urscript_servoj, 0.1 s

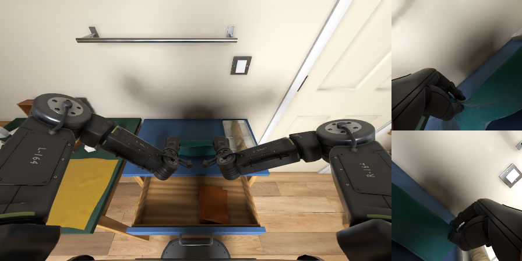R joints 85 35 -122 120 -1 -81 116, 520 -99 878, 47 0 -88, 88 0 47, 0, tips 13 33 104, 22 43 106, 2 43 104, -8 36 47, -18 35 43. L joints 96 24 -137 119 6 -81 132, 521 88 875, 47 0 -88, -88 -1 -47, 0, tips 10 -34 103, 19 -42 105, 1 -42 104, -8 -36 47, -18 -35 43. Torso joints 714. Base. Head 0 46. Camera 135 -1 1385, 69 0 -72, 0 -100 0
servoj([1.4766, 0.6085, -2.1351, 2.0960, -0.0102, -1.4067, 2.0268]) # right
rq_move(255) # right
set_thumb([0.013, 0.033, 0.104]) # right
set_index([0.022, 0.043, 0.106]) # right
set_middle([0.002, 0.043, 0.104]) # right
set_ring([-0.008, 0.036, 0.047]) # right
set_little([-0.018, 0.035, 0.043]) # right
servoj([1.6799, 0.4108, -2.3901, 2.0740, 0.1042, -1.4183, 2.2998]) # left
rq_move(255) # left
set_thumb([0.010, -0.034, 0.103]) # left
set_index([0.019, -0.042, 0.105]) # left
set_middle([0.001, -0.042, 0.104]) # left
set_ring([-0.008, -0.036, 0.047]) # left
set_little([-0.018, -0.035, 0.043]) # left
set_torso([0.714])
set_base([0.000, 0.000, 0.0000])
set_head([-0.0006, 0.8025])

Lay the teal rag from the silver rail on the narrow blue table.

servoj([1.4476, 0.6072, -2.1471, 2.1089, 0.0048, -1.4097, 2.0344]) # right
set_thumb([0.016, 0.057, 0.092]) # right
set_index([0.016, 0.028, 0.099]) # right
set_middle([0.005, 0.033, 0.099]) # right
set_ring([-0.009, 0.035, 0.047]) # right
servoj([1.6767, 0.3800, -2.4333, 2.0873, 0.1322, -1.4121, 2.3467]) # left
set_thumb([0.016, -0.056, 0.093]) # left
set_index([0.017, -0.030, 0.099]) # left
set_middle([0.004, -0.033, 0.098]) # left
set_ring([-0.009, -0.036, 0.047]) # left
